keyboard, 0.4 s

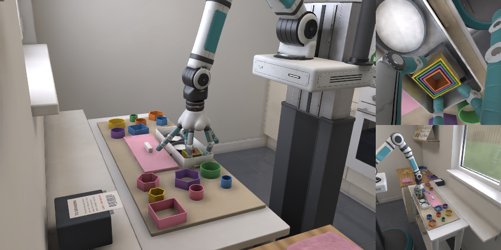R 28 448 992, -1 100 1, 40 1 -92, 67, tips 0 -42 147, 106 -34 135, 24 33 147, -24 34 147, -109 -36 132. Base. Camera 496, 1 34 94, 100 -2 0

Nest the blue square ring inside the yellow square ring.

> a1 r13 z3 index 4 -1 -3 little -1 0 -1
